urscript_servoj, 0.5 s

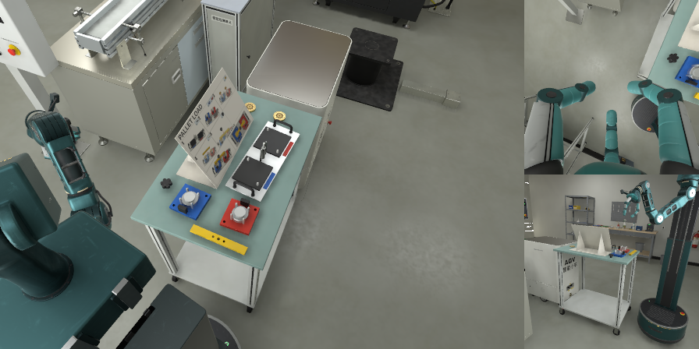R joints 35 45 106 22 -95 157, 566 -281 1249, 30 -17 -94, -95 0 -31, 56, tips 0 -37 152, 31 18 152, -31 18 152. Torso joints 811. Base. Camera -285 -21 2128, 26 -48 -83, -84 -54 5
servoj([0.6028, 0.7908, 1.8571, 0.3764, -1.6636, 2.7426])
rq_move(158)
set_thumb([0.000, -0.037, 0.152])
set_index([0.031, 0.018, 0.152])
set_middle([-0.031, 0.018, 0.152])
set_torso([0.811])
set_base([0.000, 0.000, 0.0000])

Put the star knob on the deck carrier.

servoj([0.6027, 0.7950, 1.8550, 0.3765, -1.6658, 2.7435])
set_index([0.032, 0.018, 0.153])
set_middle([-0.032, 0.018, 0.153])
set_torso([0.796])
set_base([0.000, 0.000, -0.0009])
